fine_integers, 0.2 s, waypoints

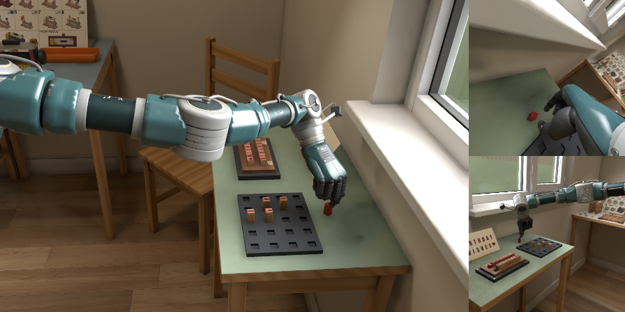R 629 -474 55, 0 -1 -100, -19 -98 1, 11, tips 15 28 124, 15 65 126, 6 43 74, -10 40 66, -21 39 59. Base. Camera -125 -894 687, 61 59 -53, 71 -71 3
62909,-47355,5504,31199,-3059,68,1093,1515,2840,12434,1487,6542,12556,593,4325,7439,-985,4033,6581,-2117,3948,5943,0,0,0

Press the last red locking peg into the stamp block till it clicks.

63775,-47360,4211,31271,-2387,50,1056,1527,2827,12434,1465,6517,12552,624,4340,7421,-994,3970,6528,-2169,3937,5879,9,4,1
